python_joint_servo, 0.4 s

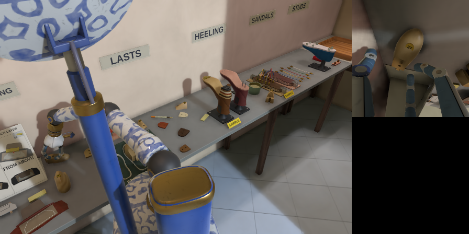R joints -24 76 47 48 -36 52 -125, 546 502 54, 1 37 -93, -100 5 0, 63, tips 0 -85 146, 15 8 147, -15 9 147. Torso joints 536. Base. Camera -478 81 922, 78 -19 -59, -27 -96 -5
arm.servo_j([-0.411, 1.329, 0.817, 0.833, -0.620, 0.915, -2.186])
arm.gripper.move(0.063)
arm.move_thumb(0.000, -0.085, 0.146)
arm.move_index(0.015, 0.008, 0.147)
arm.move_middle(-0.015, 0.009, 0.147)
torso.move(0.536)
base.move(0.000, 0.000, 0.000)

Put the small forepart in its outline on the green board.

arm.servo_j([-0.390, 1.327, 0.808, 0.900, -0.630, 0.855, -2.176])
arm.move_index(0.016, 0.009, 0.147)
arm.move_middle(-0.015, 0.009, 0.146)
